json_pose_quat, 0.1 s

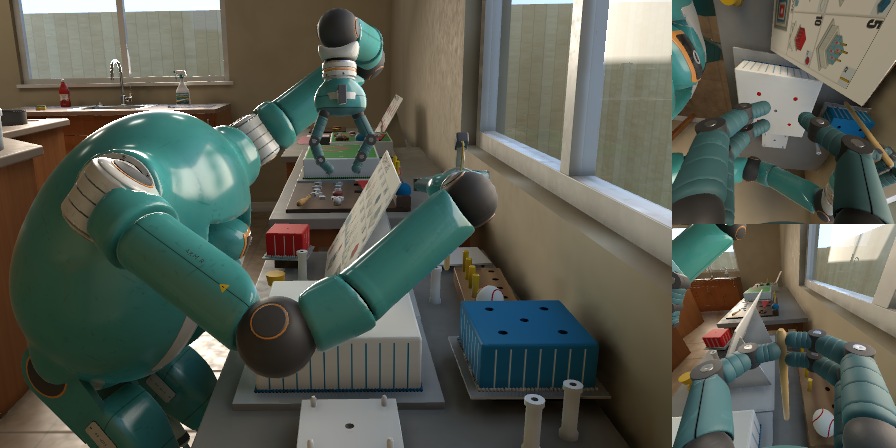R 529 66 280, -20 98 -9, 98 20 1, 3, tips 0 -12 129, 12 9 130, -12 8 131. L 340 75 301, 7 -20 -98, 93 36 0, 31, tips 0 25 146, 12 -23 146, -12 -23 146. Base. Camera 623 -939 474, -27 93 -26, 96 28 -2
{"right": {"position": [0.529, 0.066, 0.280], "rotation": [0.520, -0.465, -0.574, -0.430], "gripper": 0.003, "thumb": [0.000, -0.012, 0.129], "index": [0.012, 0.009, 0.130], "middle": [-0.012, 0.008, 0.131]}, "left": {"position": [0.340, 0.075, 0.301], "rotation": [0.086, 0.563, 0.819, -0.061], "gripper": 0.031, "thumb": [0.000, 0.025, 0.146], "index": [0.012, -0.023, 0.146], "middle": [-0.012, -0.023, 0.146]}, "base": [0.000, 0.000, 0.000]}

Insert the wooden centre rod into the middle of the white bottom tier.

{"right": {"position": [0.486, 0.032, 0.281], "rotation": [0.526, -0.456, -0.585, -0.415], "gripper": 0.000, "thumb": [0.000, -0.001, 0.122], "index": [0.012, 0.000, 0.125], "middle": [-0.012, -0.002, 0.125]}}
